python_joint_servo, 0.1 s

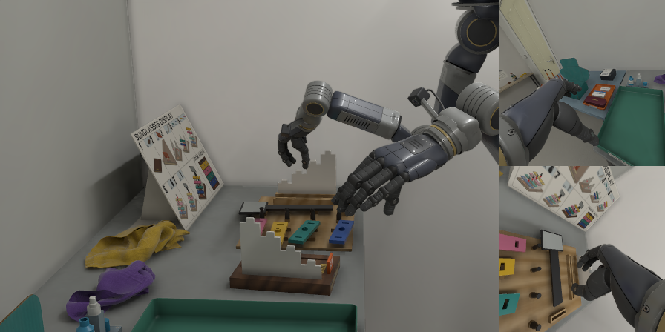R joints 19 25 -10 87 -36 -91 30, 481 -420 969, -25 -25 -94, 60 -80 6, 35, tips 15 22 125, 24 72 126, 6 72 126, -10 40 66, -22 39 59. L joints 14 17 17 117 14 -75 7, 512 351 1100, 46 -15 -87, -80 -49 -34, 96, tips 15 12 123, 21 -106 124, 4 -106 125, -13 -107 122, -28 -104 102. Torso joints 692. Base. Camera 791 1337 1438, -10 -96 -26, -99 11 -4
right.servo_j([0.339, 0.437, -0.182, 1.525, -0.624, -1.595, 0.520])
right.gripper.move(0.035)
right.move_thumb(0.015, 0.022, 0.125)
right.move_index(0.024, 0.072, 0.126)
right.move_middle(0.006, 0.072, 0.126)
right.move_ring(-0.010, 0.040, 0.066)
right.move_little(-0.022, 0.039, 0.059)
left.servo_j([0.246, 0.292, 0.289, 2.040, 0.244, -1.311, 0.117])
left.gripper.move(0.096)
left.move_thumb(0.015, 0.012, 0.123)
left.move_index(0.021, -0.106, 0.124)
left.move_middle(0.004, -0.106, 0.125)
left.move_ring(-0.013, -0.107, 0.122)
left.move_little(-0.028, -0.104, 0.102)
torso.move(0.692)
base.move(0.000, 0.000, 0.000)

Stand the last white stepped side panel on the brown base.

right.servo_j([0.365, 0.488, -0.142, 1.440, -0.667, -1.630, 0.606])
right.move_little(-0.021, 0.039, 0.059)
